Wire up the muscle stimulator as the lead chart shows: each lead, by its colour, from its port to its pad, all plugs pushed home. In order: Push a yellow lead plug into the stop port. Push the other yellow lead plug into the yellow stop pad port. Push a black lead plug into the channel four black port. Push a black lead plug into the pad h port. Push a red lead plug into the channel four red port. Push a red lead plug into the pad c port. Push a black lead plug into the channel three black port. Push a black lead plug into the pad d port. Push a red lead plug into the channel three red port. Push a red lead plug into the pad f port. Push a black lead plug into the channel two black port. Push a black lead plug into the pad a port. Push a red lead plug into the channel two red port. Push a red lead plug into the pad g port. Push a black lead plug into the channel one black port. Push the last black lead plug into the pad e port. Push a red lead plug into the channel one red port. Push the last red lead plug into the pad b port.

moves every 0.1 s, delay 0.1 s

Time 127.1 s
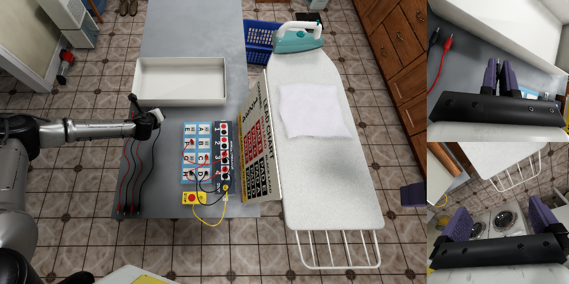C569 R608597256500600500595500470094e635527182 L447682359508569572591465523010e385602295 E517569

L544479480480494483500
L546483479479494484500
L548486479478494485500
L549488478477495486500
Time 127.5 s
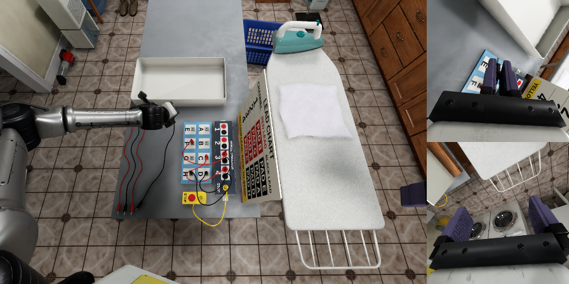C569 R608596256500600500595500470094e635527182 L467674350521585549578455544010e389598300 E517569

L549490478477495487500e524496516
L549493477476494489500
L550496477475494491500
L550501476475493493500
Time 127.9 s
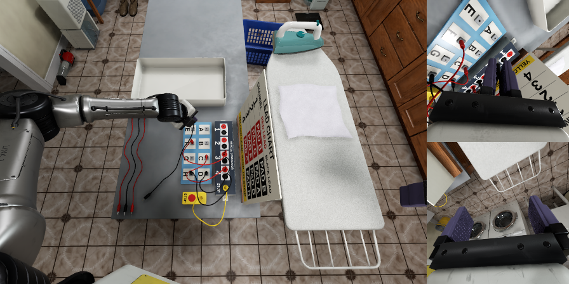C569 R608597256500600500595500470094e635527182 L489671339533593519566463566010e401599306 E517569

L549506475476493494500
L547517476476493495500
L542529478477492497500
L530535484481493498500
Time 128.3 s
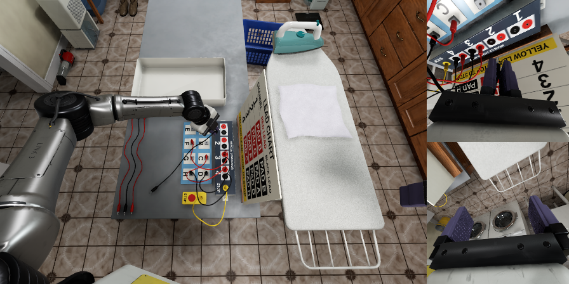C569 R608597256500600500595500470094e635527182 L509679329539591488555487582010e419608309 E517569

L517537490486494499500
L507531496491496500500e519517494
L503523498496498500500
L500515500499499500500
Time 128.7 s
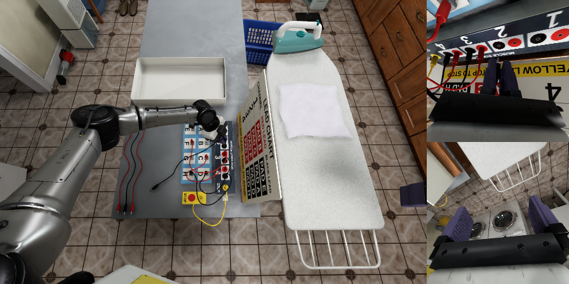C569 R608597256500600500595500470094e635527182 L514692326541588477550500587010e428616306 E517569

L499510500
L500504500
hold
hold
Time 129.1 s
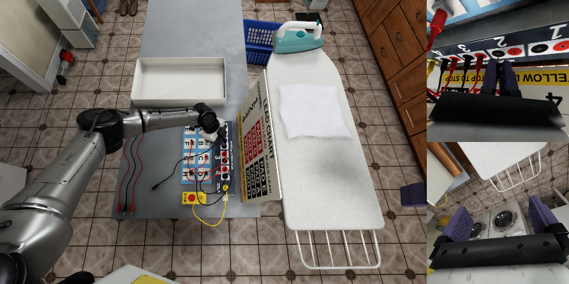C569 R608596256500600500595500470094e635527182 L514695326541588477550500587010e429618305 E517569

hold
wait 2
L499502501
L499504501
L500505500
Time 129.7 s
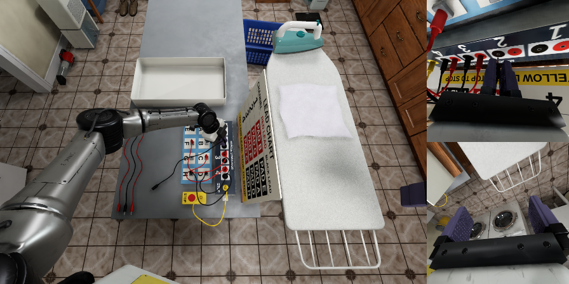C569 R608597256500600500595500470094e635527182 L514695326541588477550500587010e429618305 E517569

L500505499
L500506500
L499508500
L500510500
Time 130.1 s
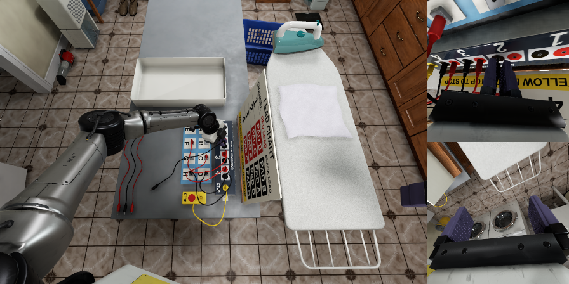C569 R608597256500600500595500470094e635527182 L514697326541588477550500587010e430619304 E517569

L500512500
L500510500
L499506500
L499502500
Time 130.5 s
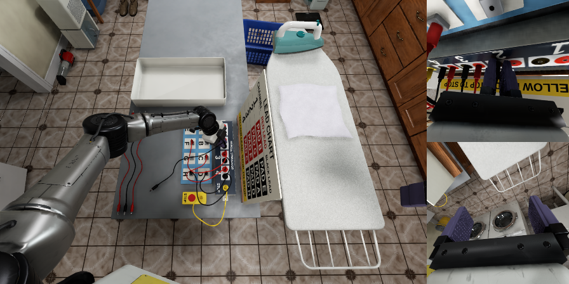C569 R608597256500600500595500470094e635527182 L514700326541588476550500587010e431621303 E517569

L499500500
L499499500
hold
hold
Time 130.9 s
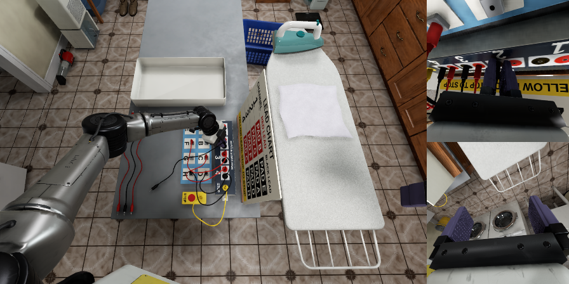C569 R608596256500600500595500470094e635527182 L514700326541588477549500587010e431620303 E517569

L499499500500500500514
L499499500500500500511
hold
hold
hold
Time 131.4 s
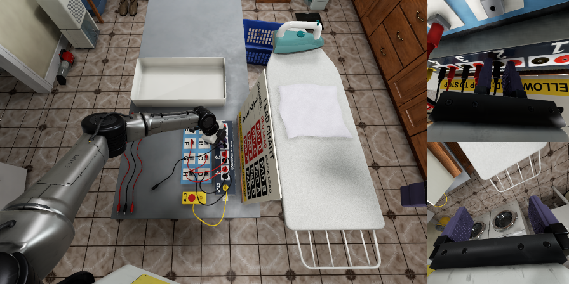C569 R608596256500600500595500470094e635527182 L514700326541588477549499587021e431620303 E517569

hold
L499495501
L495485503
L489473506499499501500
L484463508497498503500e481476512
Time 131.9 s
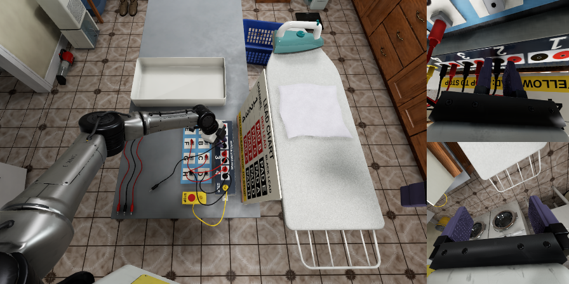C569 R608596256500600500595500470094e635527182 L512695327541588477549500587021e426617305 E517569

L480457506494496508500
L476454504490492515500
L470460496488490520500
L465470487488490523500
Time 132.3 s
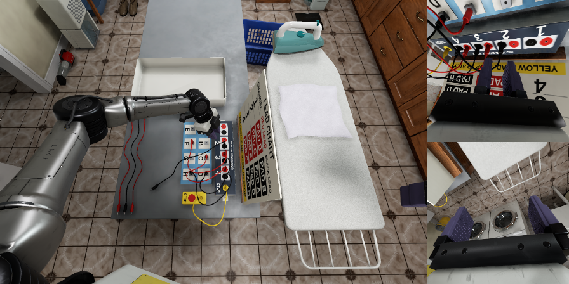C569 R608597256500600500595500470094e635527182 L502676329528591471540516590021e419604310 E517569

L461483479488490524500
L461494473489490525500e490486503
L463502470491490526500
L465507469493491527500
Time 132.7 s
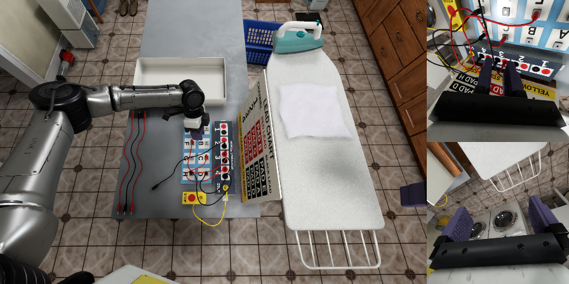C569 R608597256500600500595500470094e635527182 L486670320500591459515541590021e414598312 E517569

L466510469495491527500
L468511470497491527500
L468513470498491528500
L469515470500491528500e506506499
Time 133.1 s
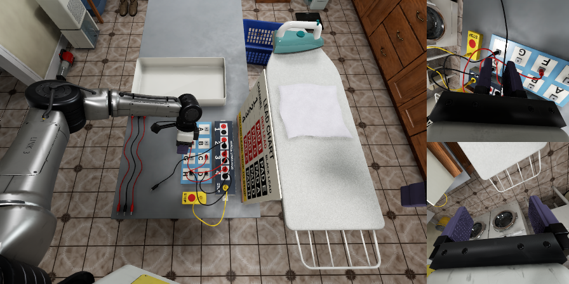C569 R608596256500600500595500470094e635527182 L471674306471583451484546587021e414599311 E517569

L470517471502491527500
L470519472504491526500
L470524473505490525500
L470528475507489524500
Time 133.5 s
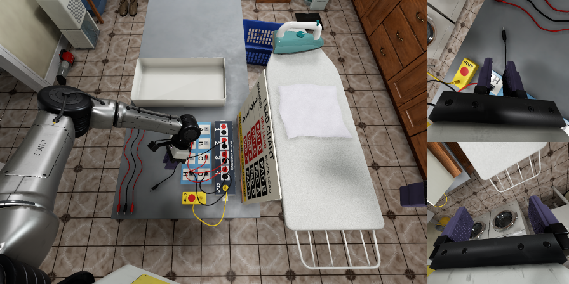C569 R608597256500600500595500470094e635527182 L457682294448568449455529584021e415605309 E517569

L474530480508490522500
L479530483507491518500
L485528488505493512500
L491524494503497506500e508513495
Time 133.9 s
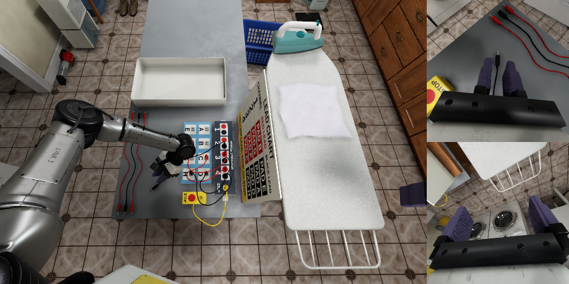C569 R608597256500600500595500470094e635527182 L447695285436556446437504578021e417614305 E517569

L496519497
L499512499
L499506500500500500500
hold
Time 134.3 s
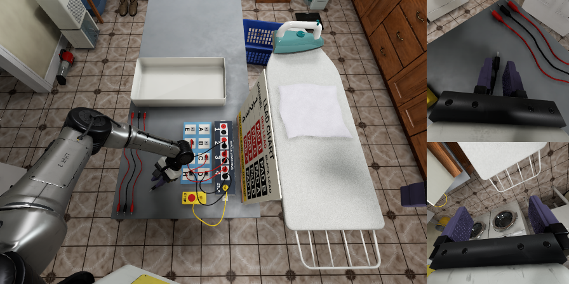C569 R608596256500600500595500470094e635527182 L445702284435554446436500577021e420617304 E517569

hold
hold
L492505493500499500500
L484511487
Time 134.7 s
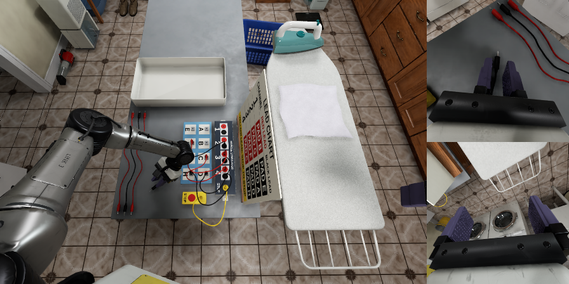C569 R608596256500600500595500470094e635527182 L444703284436554446436500577021e419617303 E517569

L486513488500499500500
L494512495
L499509500
L500504500
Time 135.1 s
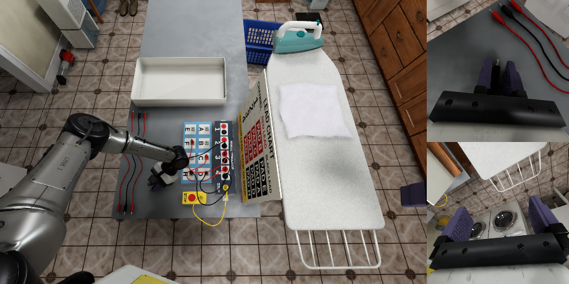C569 R608596256500600500595500470094e635527182 L440708280436554445435500576021e417620301 E517569

L500502500
hold
L500501500500500500479
hold
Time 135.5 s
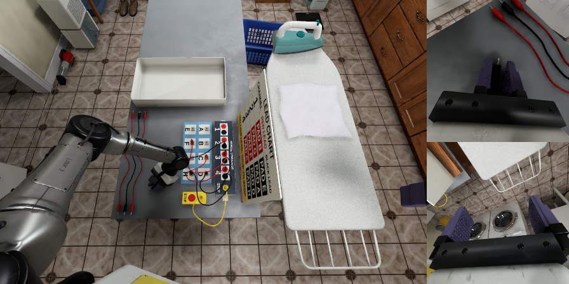C569 R608597256500600500595500470094e635527182 L440709280436554445435500576021e418620301 E517569

hold
hold
hold
hold
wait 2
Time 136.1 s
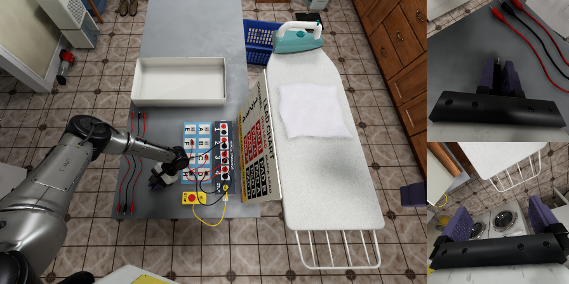C569 R608596256500600500595500470094e635527182 L440709280436554445435500576011e418620301 E517569

hold
hold
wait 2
L501490501500501498500
L503478504499502495500
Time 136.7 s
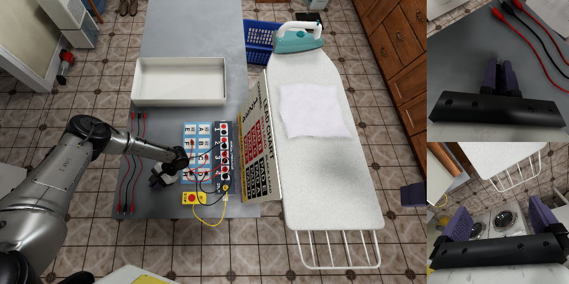C569 R608596255500600500595500470094e635527182 L440707280436555446436501576011e417619301 E517569

L507468512497504489500
L513463519495506483500e483470512
L519462527495507478500e484468512
L523463532495507475500
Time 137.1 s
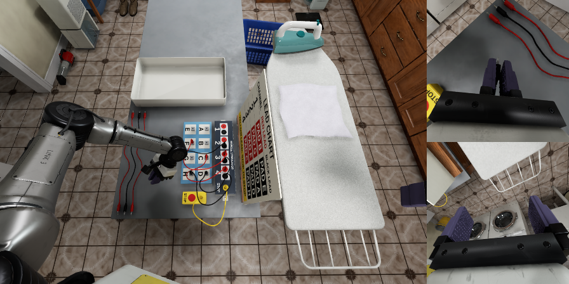C569 R608596256500600500595500470094e635527182 L445692288447566447445520581011e409607306 E517569

L526466535497507473500
L527471537499507473500
L529477539501506472500
L531482539503506472500
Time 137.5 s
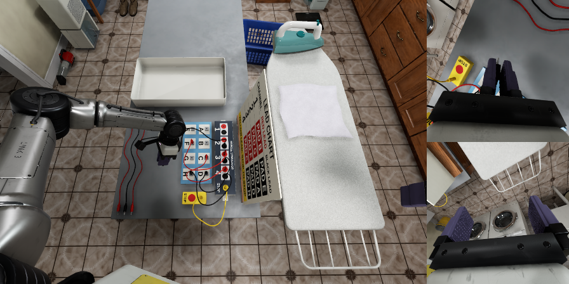C569 R608596256500600500595500470094e635527182 L458679304473582450467541585011e403598308 E517569

L532487540505506472500e498492502
L533492542506505472500e502496502
L534496543509505473500
L535500543511505474500
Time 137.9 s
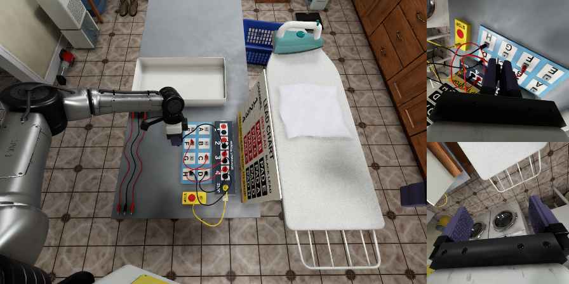C569 R608597256500600500595500470094e635527182 L472674323506591459493541591011e404597308 E517569

L536505543512506475500
L536511544513506476500
L533524540515507477500
L528534534515507479500e525528495
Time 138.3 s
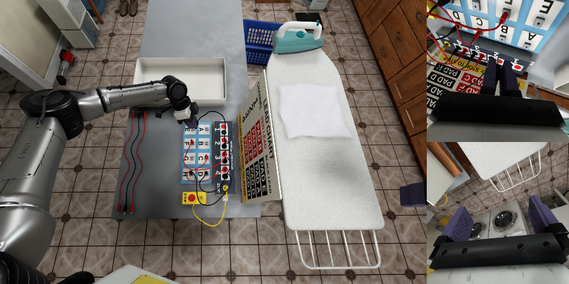C569 R608597256500600500595500470094e635527182 L488679342537589474515521596011e412605308 E517569

L519539523513506484500
L511539514511505488500
L505534505508503492500
L502526501504501496500
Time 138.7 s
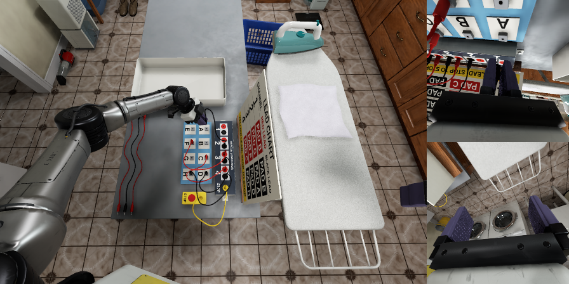C569 R608597256500600500595500470094e635527182 L494695349552584485526502597011e420617304 E517569

L501517500
L500511500
L500506500
hold
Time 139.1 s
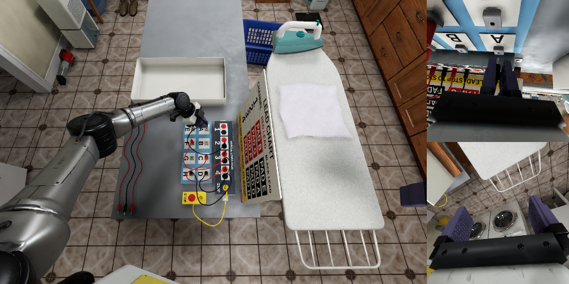C569 R608597256500600500595500470094e635527182 L494700349553583485526501597011e424620302 E517569

hold
hold
hold
hold
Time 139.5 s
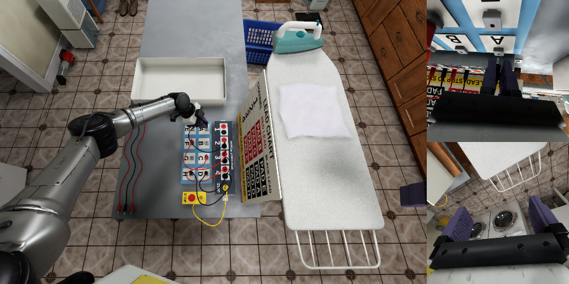C569 R608597256500600500595500470094e635527182 L494700349553583485525501597011e424620302 E517569

hold
hold
hold
hold
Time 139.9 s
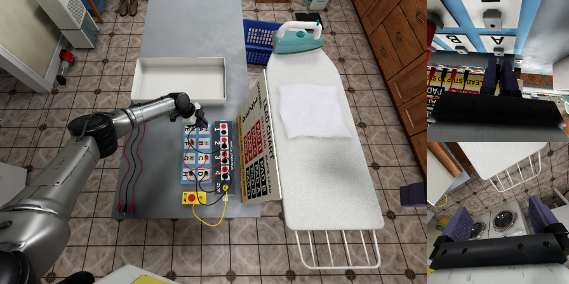C569 R608597256500600500595500470094e635527182 L494700349553583485525501597011e424620302 E517569

hold
hold
hold
hold
